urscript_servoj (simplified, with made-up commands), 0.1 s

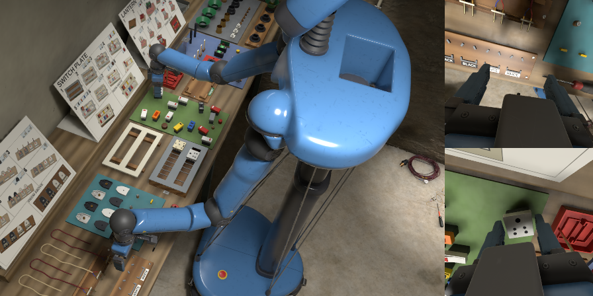R joints 15 37 48 0 -85 -34, 619 -361 46, 0 0 -100, 33 -94 0, 53. L joints 37 10 104 0 -114 -36, 405 456 128, 0 0 -100, 0 -100 0, 94. Torso joints 762. Base. Camera 84 985 1508, 9 -61 -79, -95 -28 11
right: servoj([0.2646, 0.6409, 0.8332, 0.0016, -1.4769, -0.6017])
right: rq_move(110)
left: servoj([0.6379, 0.1735, 1.8203, 0.0016, -1.9924, -0.6358])
left: rq_move(0)
set_torso([0.762])
set_base([0.000, 0.000, 0.0000])

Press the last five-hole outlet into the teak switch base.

right: servoj([0.2644, 0.6402, 0.8351, 0.0017, -1.4784, -0.6011])
right: rq_move(161)
set_base([0.000, 0.000, 0.0003])
